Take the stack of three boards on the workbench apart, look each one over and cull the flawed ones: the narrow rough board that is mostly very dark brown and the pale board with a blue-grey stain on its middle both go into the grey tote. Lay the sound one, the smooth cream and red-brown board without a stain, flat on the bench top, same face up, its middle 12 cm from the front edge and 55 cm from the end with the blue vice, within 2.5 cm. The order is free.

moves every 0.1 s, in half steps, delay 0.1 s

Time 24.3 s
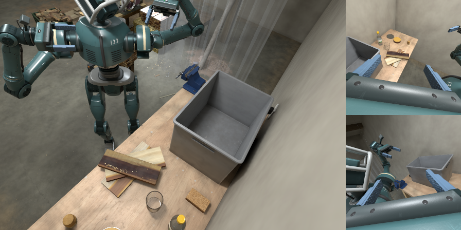C552 R420624429596506526525513404110e341691416 L500621461475550417405506532110e554653531

hold
R500504500 L500504500
R500514500e500514500 L500514500e500514500
R500530500e500530500 L500528500e499528502
R500542500e500542500 L500542500e501542498
R500552500e499552504 L500552500e505552491
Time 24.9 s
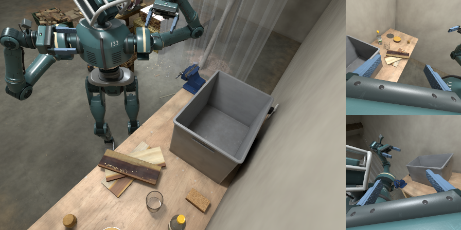C552 R420628429596506526525513404110e341694416 L500626461475550417405506532110e554656531

R500552500e499552504 L500554500e505552491
R500546500e499544502 L500546500e501546496
R500540500e500540500 L500540500e499540502
R500536500e501536498 L500536500e499538504
R500540500e500540500 L500540500e500540500
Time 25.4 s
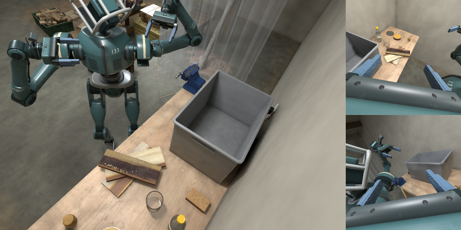C552 R420640429596506526525513404110e341707417 L500638461475550417405506532110e555668529

R500542500e500540500 L500542500e500542500
R500542500e500542500 L500542500e500542500
R500540500e500540500 L500542500e499542502
R500538500e501538498 L500538500e499538502
R500534500e501534496 L500534500e495534507
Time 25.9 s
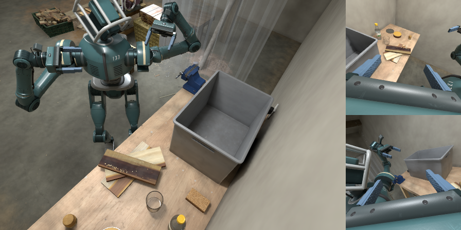C552 R420651429596506526525513404110e341718417 L500649461475550417405506532110e555679529

R500526500e502526494 L500526500e491526514
R500512500
hold
L500500500
hold
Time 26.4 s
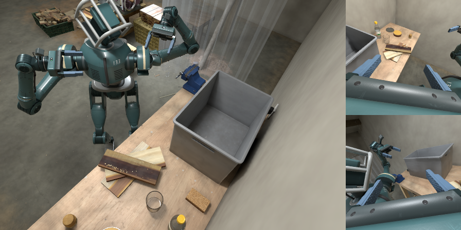C552 R420655429596506526525513404110e341723416 L500653461475550417405506532110e554684531

hold
R508508490500502504500
R520518475501504513500
R538534448505506525500
R555548427508510537500
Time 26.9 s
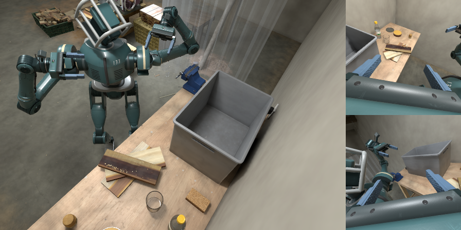C552 R423658425596512524522516404110e341722415 L500653461475550417405506532110e554684531

R564560415507512543500
R568566410507512545500
R566572409507512543500
R563576410507512543500
R560580413506512543500
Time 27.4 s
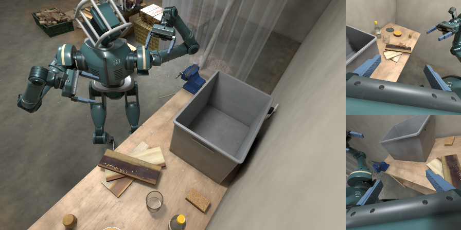C552 R440675403587547517504527404110e348711410 L500653461475550417405506532110e554684531

R558584417504512542500
R555588420501510539500
R553592421499508536500
R548596422498508535500
R546598423492508533500
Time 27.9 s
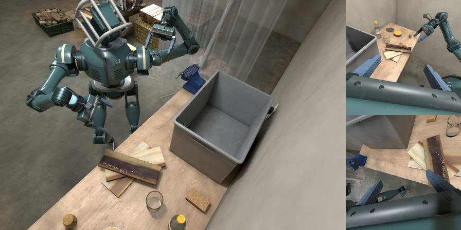C552 R454697382566574512486527405110e364703406 L500653461475550417405506532110e554684531

R542598422487508529500
R540600421481508527500
R537602422478508524500
R537602430478506520500
R535594447482504515500
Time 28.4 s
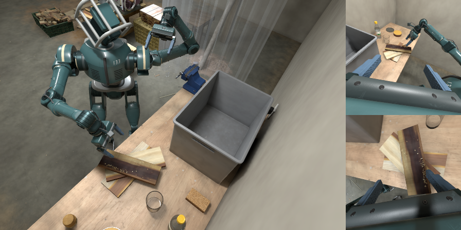C552 R464723362546589496475509404110e381700407 L500653461475550417405506532110e554684531

R530578464486504508500
R522552480492502504500
R514532492
hold
hold
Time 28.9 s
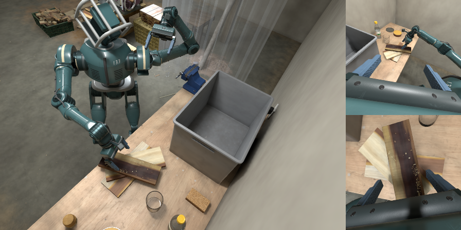C552 R470738355540591489473500404110e391703409 L500653461475550417405506532110e554684531

hold
hold
R506508496
R513518494
R524534492
R530546488
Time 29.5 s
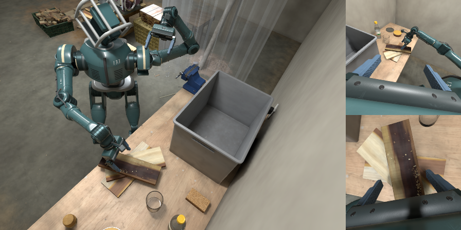C552 R472741354541591488473500404110e393704409 L500653461475550417405506532110e554685531

R532554488
R529554490
R522546493
R517532495
R510516497
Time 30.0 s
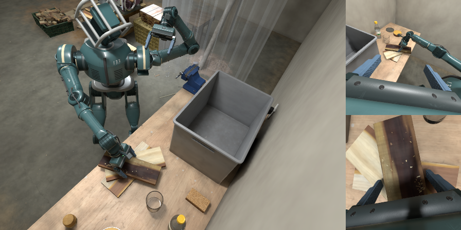C552 R479753352540591489473500404110e408705416 L500653461475550417405506532110e554684531

R504508500
R499506497500502500500 L500500500
hold
hold
R500502500500500500460
R500502500500500500460
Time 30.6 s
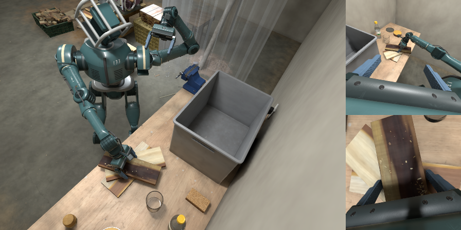C552 R479755351540591488472500404110e414703419 L500653461475550417405506532110e554685531

R501502498500500500460
R500502500500500500460
R502502501500500500490
R502502501500500500490
R502502501500500500490
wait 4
R500496500e488504493 L500508487502500505462
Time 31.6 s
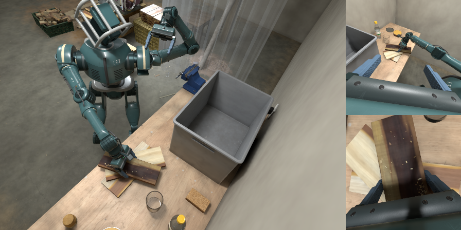C552 R479755351541591488472500404099e414703419 L500653461475550417405506532110e554685531

R497486501e472508483 L502516471505500515500
R492468504e447508470 L503532441511500528500
R484450509499498497500e429506461 L498546418515500540500
R468430518500492496500e408500460 L495554400519500547500
R457414523501486492500e404490466 L490554394520500550500
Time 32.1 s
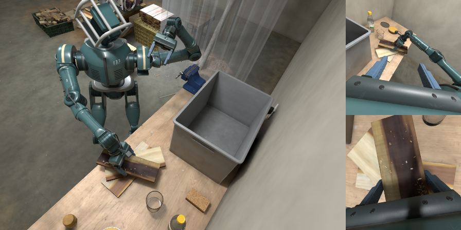C552 R477748353541590488473500404099e404705414 L500661447463550422407481532073e558690521

R445404527499480487500 L482552393520496550500e515560403
R438402528498474482500 L475550395520494550500e504558414
R431404532497470480500 L464544397518492549500e498552420
R427412535496468477500 L459540397515490551500
R426418539495468475500 L457538403515488551500
